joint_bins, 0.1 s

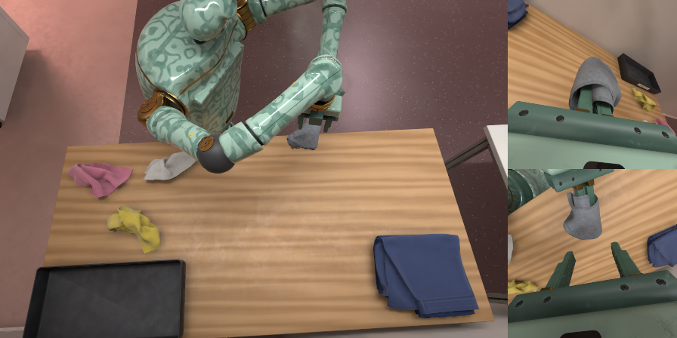R joints 128 17 -85 77 -117 132 -93, 504 -67 400, 8 3 -100, 94 32 8, 60. L joints 125 36 -120 114 -25 4 148, 500 -25 280, 26 -88 -39, -83 -41 37, 3. Torso joints 281. Base. Camera 558 -502 1108, -18 31 -93, 87 49 0

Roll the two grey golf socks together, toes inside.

128 128 128 128 128 128 128 140 132 130 123 129 133 123 131 0 128 128 128 128
